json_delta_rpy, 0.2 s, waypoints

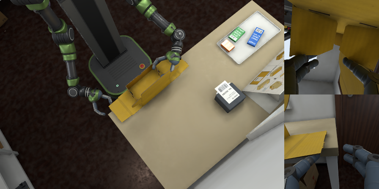R 483 -293 818, 98 6 -18, 6 -100 0, 49, tips 0 -33 145, 12 32 146, -12 33 146. L 527 81 900, 7 -99 -14, 99 8 -12, 51, tips 0 32 145, 12 -36 146, -12 -35 147. Base. Camera 1072 -209 2334, -33 8 -94, 61 78 -14

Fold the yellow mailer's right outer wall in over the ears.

{"right": {"position": {"x": 7.3, "y": 4.2, "z": 29.4}, "rotation": {"roll": -0.2, "pitch": 2.1, "yaw": 6.0}, "thumb": {"thumb_x": 0.0, "thumb_y": -0.3, "thumb_z": 0.0}, "index": {"index_x": 0.0, "index_y": 0.1, "index_z": -0.1}, "middle": {"middle_x": 0.0, "middle_y": 0.1, "middle_z": 0.0}}, "left": {"position": {"x": -3.4, "y": -1.3, "z": -11.4}, "rotation": {"roll": 0.0, "pitch": -0.7, "yaw": -0.1}, "grip": 0.42, "thumb": {"thumb_x": 0.0, "thumb_y": 3.9, "thumb_z": 0.5}, "index": {"index_x": 0.0, "index_y": 1.6, "index_z": 0.1}, "middle": {"middle_x": 0.0, "middle_y": 0.1, "middle_z": 0.1}}}
